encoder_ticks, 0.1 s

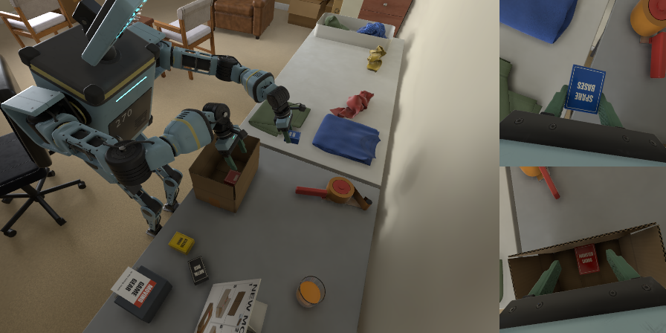R joints 115 13 -93 87 71 -82 77, 577 -12 191, 38 0 -92, -2 -100 0, 85. L joints 98 27 -73 57 62 -73 34, 718 262 119, 37 2 -93, 7 -100 1, 51. Torso joints 443. Base. Camera 818 -579 905, -20 60 -78, 93 36 3
3358,2197,993,3038,2854,1114,2921,85,3167,2353,1215,2696,2758,1219,2433,51,443,0,0,2048

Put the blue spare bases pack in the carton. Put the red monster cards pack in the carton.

3390,2208,1018,3039,2892,1083,2896,94,3180,2362,1223,2721,2771,1199,2408,41,443,0,0,2048
